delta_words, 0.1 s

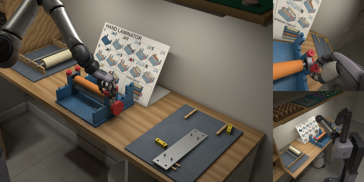R -107 777 1207, 0 100 0, 99 0 -13, 20, tips 12 23 104, 20 55 106, 5 55 105, -8 36 46. Base. Camera 1779, 1 54 84, 100 -2 0

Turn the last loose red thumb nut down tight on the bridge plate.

R away 1 ccw 2 close 14t502505499i500496499m500498499r500500500 B500500500
